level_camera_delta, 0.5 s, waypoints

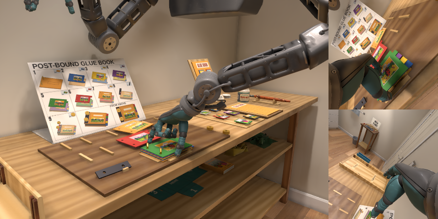R -331 -100 831, 0 100 0, -69 0 -73, 96, tips 15 -12 123, 21 106 124, 4 106 125, -13 107 122. L 13 304 738, -24 95 -22, 64 -2 -76, 65, tips 13 -3 124, 21 -42 64, 4 -124 121, -10 -41 66. Base. Camera 333, 0 24 97, 100 0 0

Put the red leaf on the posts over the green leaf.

R500500500 L479481528494497505499t500499500i499500500m500500500r500500500
